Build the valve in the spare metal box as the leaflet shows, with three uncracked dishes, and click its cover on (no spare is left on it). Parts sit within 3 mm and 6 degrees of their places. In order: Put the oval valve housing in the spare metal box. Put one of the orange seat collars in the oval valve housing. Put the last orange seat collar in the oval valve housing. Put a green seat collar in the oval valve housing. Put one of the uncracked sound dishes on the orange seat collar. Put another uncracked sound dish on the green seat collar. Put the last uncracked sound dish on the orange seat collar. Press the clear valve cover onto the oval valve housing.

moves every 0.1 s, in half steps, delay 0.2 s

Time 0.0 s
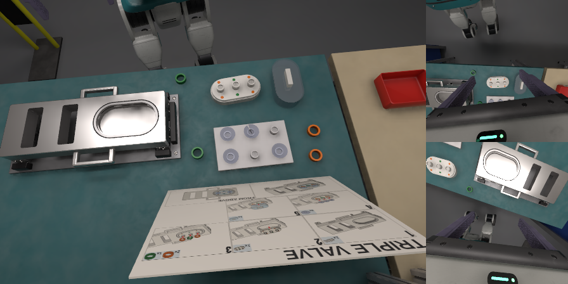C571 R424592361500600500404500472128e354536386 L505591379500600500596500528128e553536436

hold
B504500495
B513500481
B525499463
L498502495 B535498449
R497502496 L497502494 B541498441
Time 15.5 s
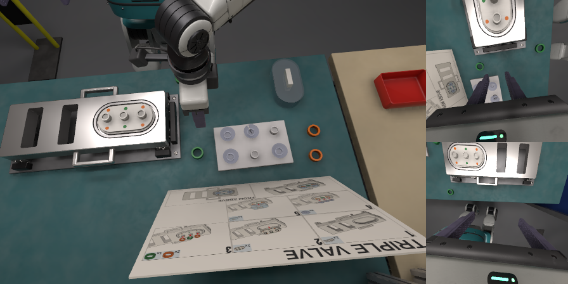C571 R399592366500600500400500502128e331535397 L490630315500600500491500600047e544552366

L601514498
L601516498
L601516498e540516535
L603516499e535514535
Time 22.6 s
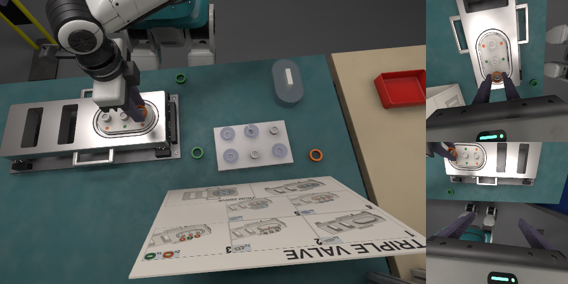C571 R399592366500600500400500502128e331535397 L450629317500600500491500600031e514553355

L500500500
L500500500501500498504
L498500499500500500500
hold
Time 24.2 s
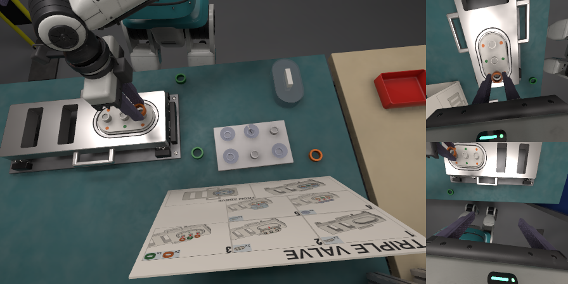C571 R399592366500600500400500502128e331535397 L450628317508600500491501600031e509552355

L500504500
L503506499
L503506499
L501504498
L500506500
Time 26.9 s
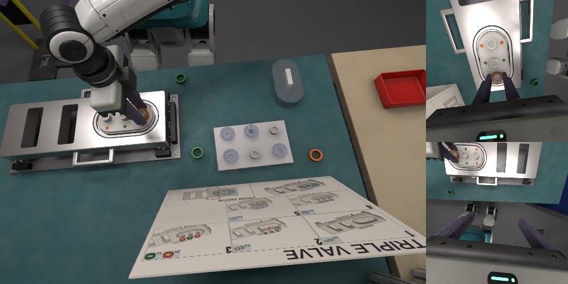C571 R399592366500600500400500502128e331535397 L450633317509600501491500600033e508555354

hold
L500484500
L505466498
L529460493
L556464489
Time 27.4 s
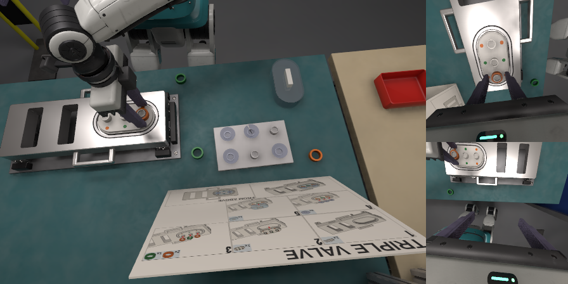C571 R399592366500600500400500502128e331535397 L450632317509600501491500600047e508554354

L581480485499500502500
L596498482
L601510482501500503500
L601516482e573506521
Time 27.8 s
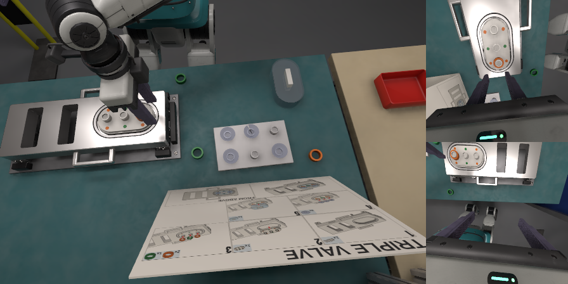C571 R399592366500600500400500502128e331535397 L461625315508600500491501600047e518551356

L602518480502500501500
L601516482501500503500
L601518482
L602518480499500502500
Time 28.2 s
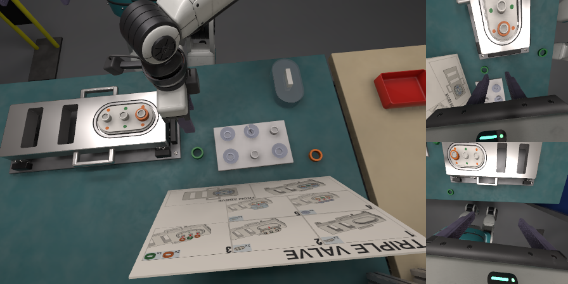C571 R399592366500600500400500502128e331535397 L484628310506600501491500600047e535553361

L601518482
L601518482500500500500
L601518482501500503500
L602516480e531514522
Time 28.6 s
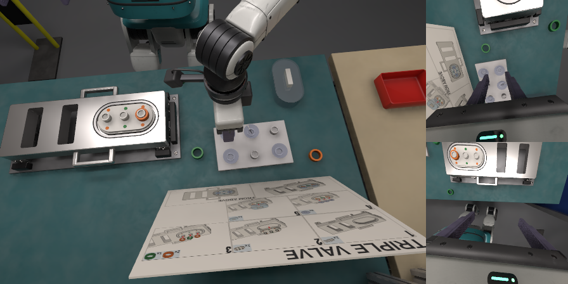C571 R399592366500600500400500502128e331535397 L506632306504600500491500600047e548558366

L602516480
L599516481499500502500
L599518481
L599518481499500502500
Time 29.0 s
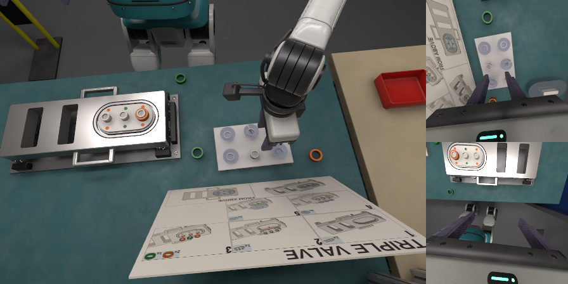C571 R399592366500600500400500502128e331536397 L529635302502600501491499600047e556562371

L596520482
L592522482
L571524486
L548524492
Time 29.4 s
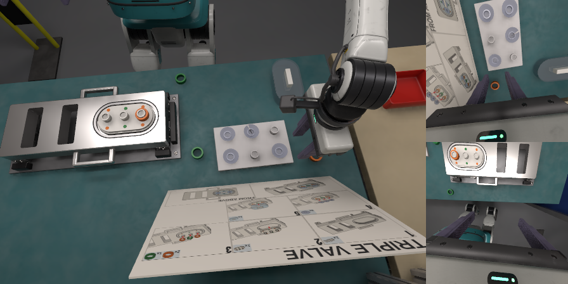C571 R399592366500600500400500502128e331536397 L551639298500600501491499600047e558567372

L523520495
L506514497
L498508499
L498502499500500500500
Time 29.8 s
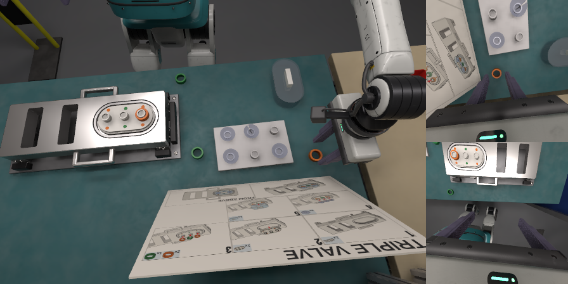C571 R399592366500600500400500502128e331536397 L562645296500600501491499600047e557571370

hold
hold
hold
L500518500
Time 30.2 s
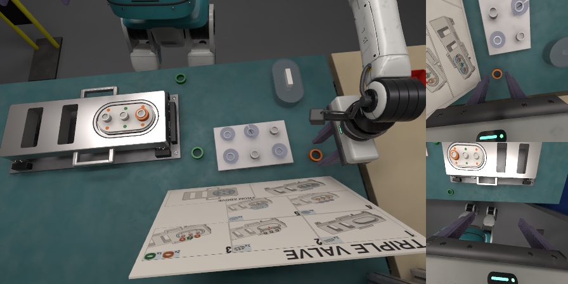C571 R399592366500600500400500502128e331536397 L562646296500600501491499600047e557572370

L500534500
L500538500
L500528500
L500516500
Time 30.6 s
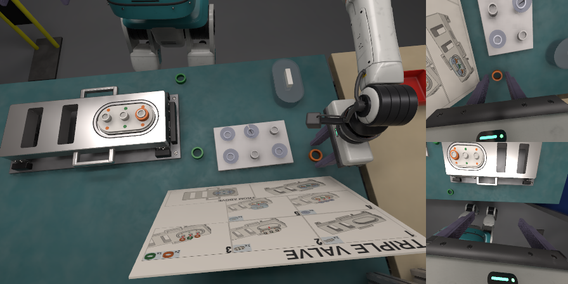C571 R399592366500600500400500502128e331536397 L562650296500600501491499600047e557573370

hold
hold
L500498500500500500478
hold
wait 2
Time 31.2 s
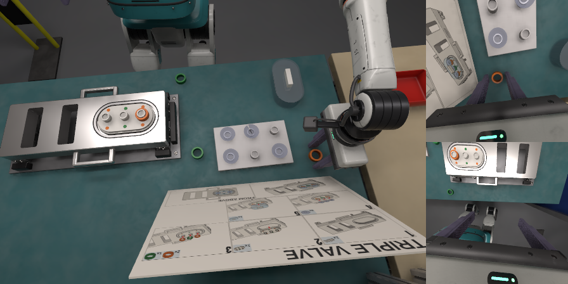C571 R399592366500600500400500502128e331536397 L562653296500600501491499600047e557575369

hold
hold
L500496500
L500480500500500500493
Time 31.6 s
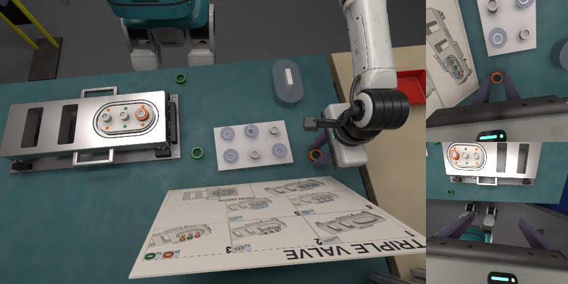C571 R399592366500600500400500502128e331536397 L562653296500600501491499600032e557575369

L496458500e500476504
L473440504e501462507
L448432508
L425444512
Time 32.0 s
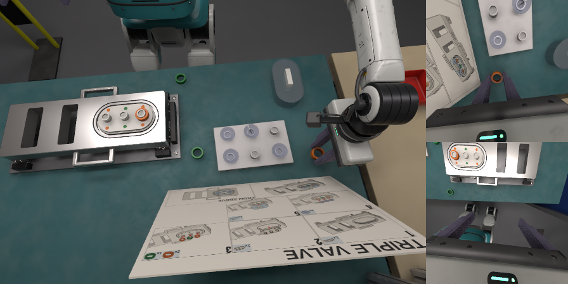C571 R399592366500600500400500502128e331535397 L561647296500600500491500600032e557573370

L409460512
L402474513
L397482514
L396484516
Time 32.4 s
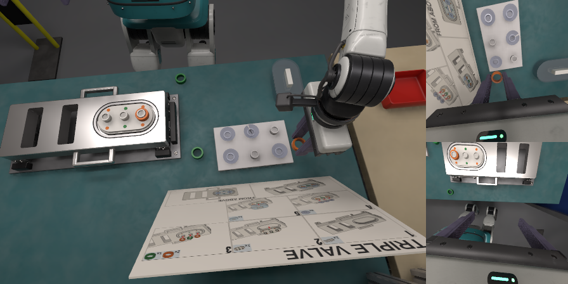C571 R399592366500600500400500502128e331535397 L544636298500600500491500600032e558565372

L397486514e475480487
L397486514e470478484
L397486514
L397486514
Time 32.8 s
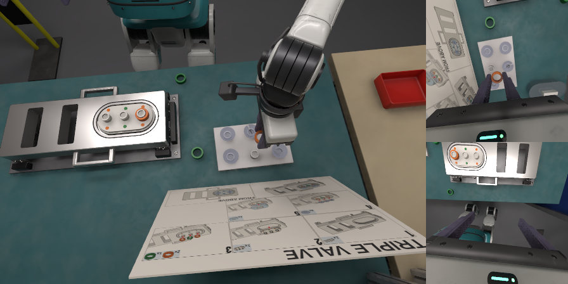C571 R399592366500600500400500502128e331536396 L521632301500600500491500600032e554561369

L397486514
L398484515
L398484515
L398486512e442480477
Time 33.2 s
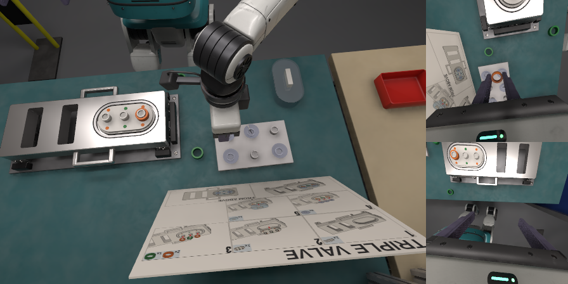C571 R399592366500600500400500502128e331536397 L498629305500600501491499600032e545557364

L397486514
L397486514
L397488514
L398486512
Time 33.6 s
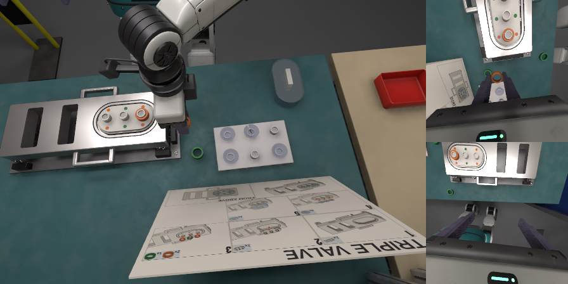C571 R399592366500600500400500502128e331535396 L475626308500600501491499600032e532554359

L398486515
L398486515
L397488514
L399496513e413500500
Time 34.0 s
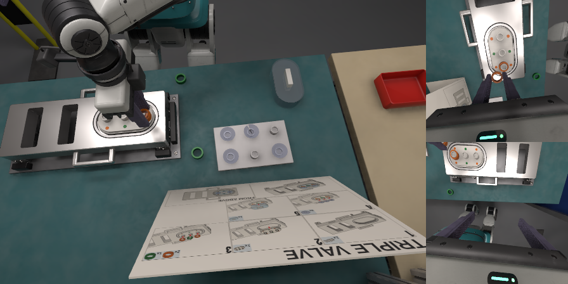C571 R399592366500600500400500502128e331535396 L452623312500600501491499600032e515552355

L406506513
L432518508
L460530506
L483528502
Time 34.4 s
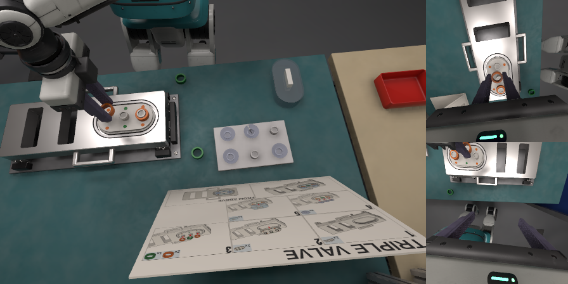C571 R399592366500600500400500502128e331535396 L431623315500600501491499600032e495553355

L496516500
L500508500
hold
hold
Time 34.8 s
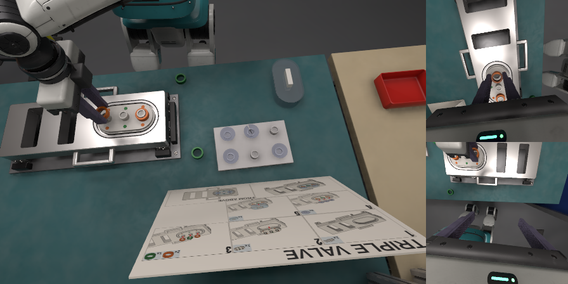C571 R399592366500600500400500502128e331535396 L427627315500600501491499600032e491556355

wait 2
L500502500
L501506498
L501510498
L500510500
L500510500
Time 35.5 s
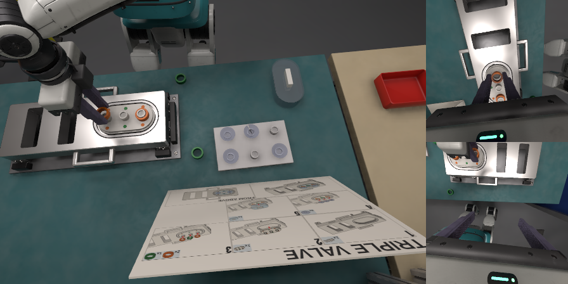C571 R399592366500600500400500502128e331535397 L428628315500600501491499600032e491557355

L500510500
L500512500
L500512500
L500510500500500500515
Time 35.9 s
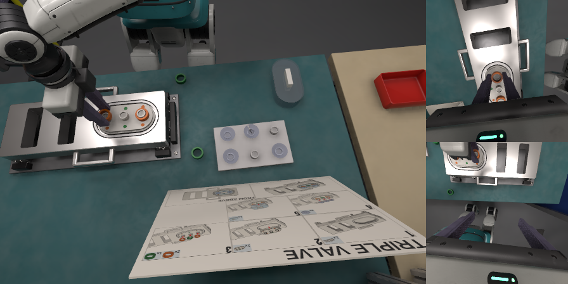C571 R399592366500600500400500502128e331535397 L428631315500600501491499600032e491558354

L500508500
hold
hold
hold
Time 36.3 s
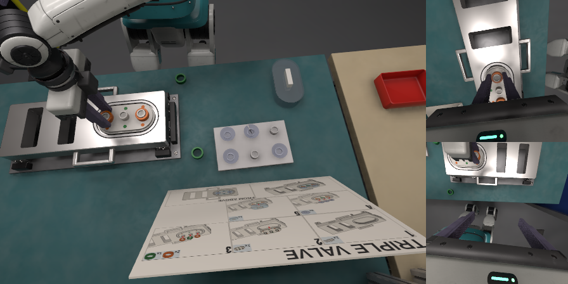C571 R399592366500600500400500502128e331535397 L428633315500600501491499600032e491559354

hold
L500482500
L505466498
L527458492
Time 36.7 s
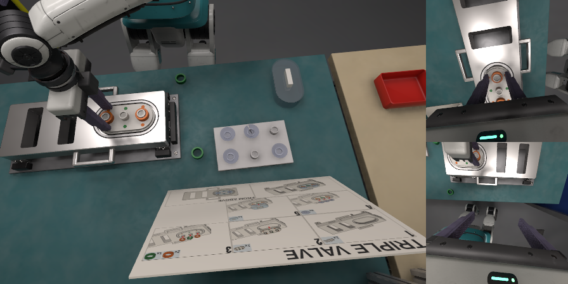C571 R399592366500600500400500502128e331535397 L428633315500600501491499600047e491559354

L553458483
L577472476
L592486473
L600498470
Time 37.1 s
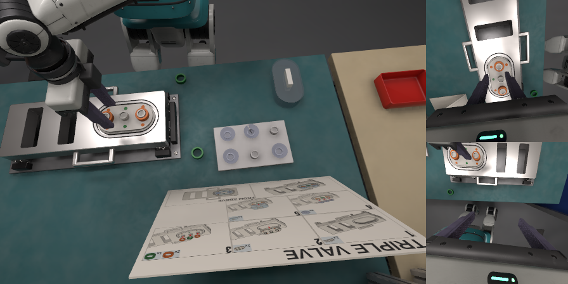C571 R399592366500600500400500502128e331535397 L436624312500600500491500600047e496555354

L601504469e571496507
L600508470
L599508470
L598522471
